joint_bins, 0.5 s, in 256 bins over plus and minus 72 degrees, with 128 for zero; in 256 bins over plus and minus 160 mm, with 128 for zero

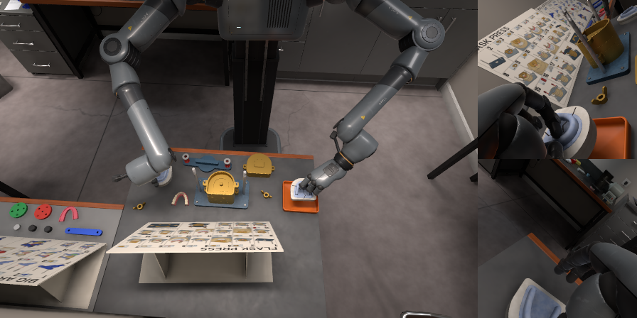R joints 45 56 -62 78 88 -105 -156, 476 -371 65, -1 0 -100, -100 -9 1, 93, tips 17 -8 123, 29 101 124, 6 102 124, -13 40 67. L joints 40 67 -70 104 88 -16 -24, 555 164 82, 13 -20 -97, -55 80 -24, 0, tips 17 -39 107, 25 -57 110, 6 -44 64, -14 -43 57. Torso joints 804. Base. Camera 931 -74 926, -50 0 -86, 0 100 0

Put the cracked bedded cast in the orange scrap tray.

128 128 128 128 128 128 128 247 128 128 128 128 128 128 128 128 128 128 128 128 127 126 129 124 134 128 120 1 128 128 128 128 128 128 128 128 128 128 128 128 128 128 128 128
